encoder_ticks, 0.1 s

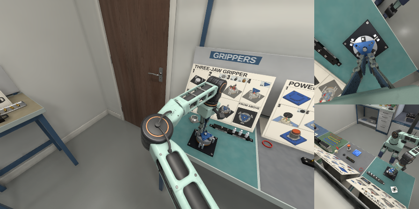R joints -66 75 -95 88 -105 -94 94, 537 200 85, 1 0 -100, -90 44 -1, 8. Torso joints 334. Base. Camera -5 179 606, 70 41 -59, 51 -86 0
1292,2899,972,3046,854,976,3112,8,334,0,0,2048

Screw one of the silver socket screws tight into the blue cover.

1292,2901,973,3046,855,977,3116,0,334,0,0,2048
